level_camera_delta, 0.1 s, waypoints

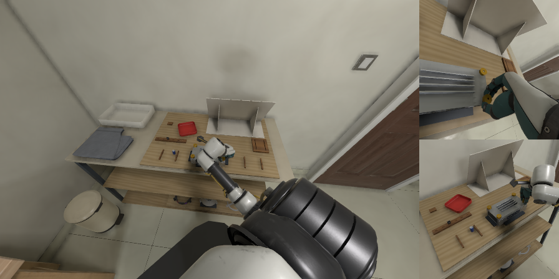R 78 639 473, 0 100 -1, 63 1 78, 16, tips 16 31 124, 23 61 125, 6 63 124, -10 40 63, -21 39 57. Base. Head -39 45. Camera 719, 0 72 70, 100 0 0

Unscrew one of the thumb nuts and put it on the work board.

R501499500501466500485t502525490i498488496m499489495r500500498l501500498 B500500500 E502500
